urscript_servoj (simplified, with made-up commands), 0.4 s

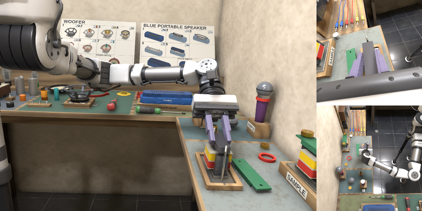R joints -66 71 88 110 57 75 69, 645 -92 88, -24 -78 -58, -95 30 -1, 27. Torso joints 633. Base. Camera 316 -563 329, 32 90 -29, 94 -32 5
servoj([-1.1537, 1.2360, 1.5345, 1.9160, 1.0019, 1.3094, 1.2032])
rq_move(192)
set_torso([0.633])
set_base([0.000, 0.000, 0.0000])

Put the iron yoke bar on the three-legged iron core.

servoj([-1.1587, 1.2341, 1.5467, 1.9169, 1.0151, 1.3048, 1.2012])
rq_move(255)
